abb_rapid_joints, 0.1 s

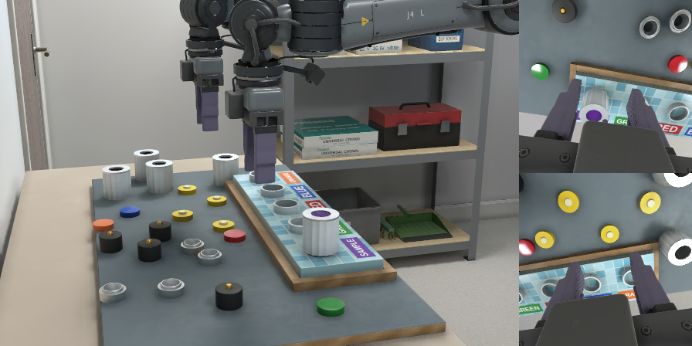R joints -14 8 -28 109 7 -93 21, 309 -114 183, 0 0 -100, 0 -100 0, 54. L joints -23 -1 2 114 -26 -91 24, 290 219 183, 0 0 -100, 0 -100 0, 54. Torso joints 747. Base. Camera 523 1184 474, -23 -93 -29, -97 24 -1
T_ROB_R: MoveAbsJ [-13.9,7.9,-27.5,108.7,7.2,-92.7,21.3], vmax, fine, tool0;
T_ROB_R: g_MoveTo 54.0;
T_ROB_L: MoveAbsJ [-23.2,-1.3,2.0,114.3,-26.2,-91.2,23.9], vmax, fine, tool0;
T_ROB_L: g_MoveTo 54.0;
Set_torso [747.5];
Set_base [0.0,0.0,0.0];

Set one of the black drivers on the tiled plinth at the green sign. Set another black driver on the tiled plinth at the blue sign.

T_ROB_R: MoveAbsJ [-13.9,7.8,-27.3,108.6,7.2,-92.8,21.1], vmax, fine, tool0;
T_ROB_L: MoveAbsJ [-23.2,-1.4,2.1,114.2,-26.3,-91.2,23.8], vmax, fine, tool0;
